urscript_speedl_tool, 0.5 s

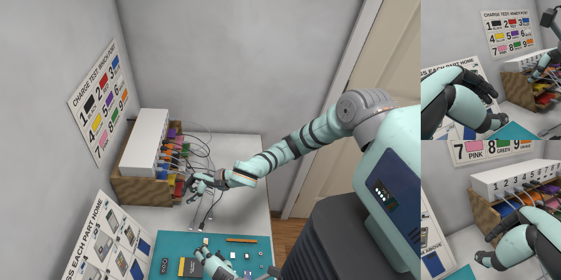R -71 693 442, -61 65 -45, -57 4 82, 9, tips 13 24 104, 12 55 105, 6 36 61. L 5 667 264, -16 69 70, 84 47 -26, 26, tips 13 -20 104, 18 -58 105, 4 -58 105. Base. Camera 875, 0 71 70, 100 0 0

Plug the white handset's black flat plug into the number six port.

speedl(in_tool([-0.122, -0.046, 0.056, 0.52, 0.16, -0.45]), a=5) # right
rq_move(226) # right
set_thumb([0.000, 0.000, 0.000]) # right
set_index([0.000, 0.000, 0.000]) # right
set_middle([0.000, 0.000, 0.000]) # right
speedl(in_tool([0.000, 0.000, 0.000, 0.00, 0.00, 0.00]), a=5) # left
rq_move(172) # left
set_thumb([0.000, 0.000, 0.000]) # left
set_index([0.000, 0.000, 0.000]) # left
set_middle([0.000, 0.000, 0.000]) # left
set_base([0.000, 0.000, 0.000])
